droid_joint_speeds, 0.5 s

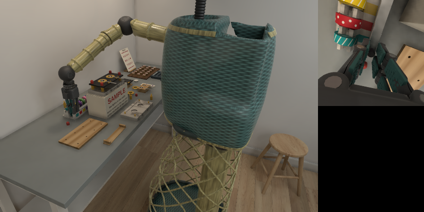R joints 98 8 61 88 -80 -63 -20, 730 147 917, 1 0 -100, -100 -9 -1, 17. Torso joints 753. Base. Camera -202 945 1575, 36 -79 -49, -91 -42 2

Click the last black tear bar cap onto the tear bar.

[0.01, 0.01, 0.03, 0.01, 0.00, -0.03, 0.00, 0.77, -0.002, 0.000, 0.000, 0.000]
